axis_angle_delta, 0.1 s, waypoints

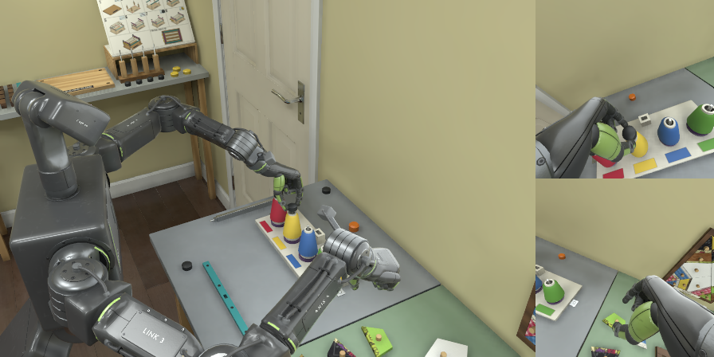R 595 -236 195, -4 30 -95, 99 13 1, 23, tips 15 20 124, 15 73 125, 7 43 74, -10 40 66, -22 39 59. L 557 150 136, 7 -30 -95, -96 -27 1, 13, tips 15 -27 125, 15 -66 126, 7 -44 69, -10 -41 61, -21 -40 55. Base. Camera 196 -945 978, 22 81 -55, 96 -28 -3

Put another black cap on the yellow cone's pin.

right position: 0.0 0.0 0.0; gripper: 2.4; thumb: 0.1 0.0 0.0; middle: 0.0 0.0 0.0; ring: 0.0 0.0 0.0; little: 0.1 0.1 0.1
left position: 0.0 0.0 -0.9; rotation: 0.84 -0.28 0.46 0.1; gripper: 0.0; thumb: 0.0 -0.4 -0.1; index: 0.0 0.4 -0.1; middle: 0.0 0.0 0.0; ring: 0.0 0.0 0.0; little: 0.0 0.0 0.0
base: 0.0 0.0 0.0
